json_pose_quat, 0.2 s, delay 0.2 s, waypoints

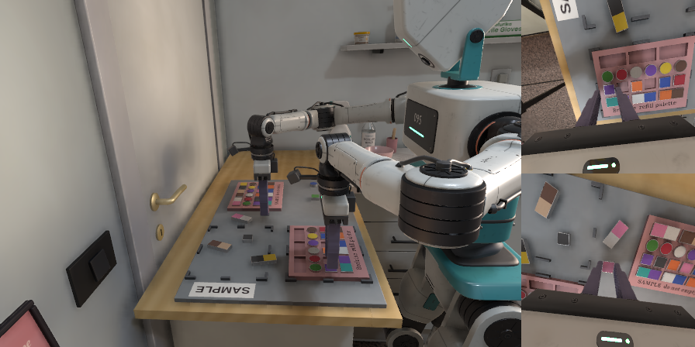R 540 -97 53, 0 0 -100, 6 -100 0, 27. L 364 167 59, 0 0 -100, -1 -100 0, 37. Base. Camera 446 829 509, 10 -93 -34, -99 -9 -5
{"right": {"position": [0.540, -0.097, 0.053], "rotation": [0.001, 0.999, 0.032, 0.001], "gripper": 0.027}, "left": {"position": [0.364, 0.167, 0.059], "rotation": [0.000, 1.000, -0.003, -0.001], "gripper": 0.037}, "base": [0.000, 0.000, 0.000]}

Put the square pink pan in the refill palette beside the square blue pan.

{"right": {"position": [0.513, -0.073, 0.071], "rotation": [0.003, 0.999, 0.037, 0.002], "gripper": 0.023}, "left": {"position": [0.370, 0.184, 0.087], "rotation": [0.000, 1.000, -0.003, -0.003]}}
